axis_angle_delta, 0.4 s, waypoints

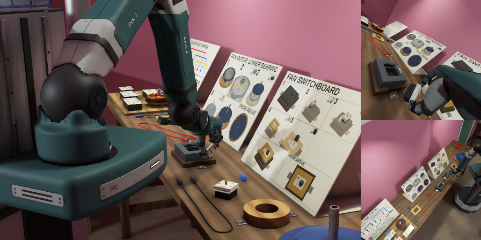R 63 556 71, -9 36 -93, 19 92 34, 26, tips 15 17 124, 15 73 125, 7 44 65. Base. Camera 642 -676 509, -47 85 -25, 88 48 -3

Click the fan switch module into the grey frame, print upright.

position: 0.7 -0.5 1.1; rotation: -0.06 -0.82 0.57 27.7; gripper: 1.1; thumb: 0.1 0.8 -0.1; index: 0.0 -0.7 -0.1; middle: 0.0 0.1 -0.2
base: 0.0 0.0 0.0
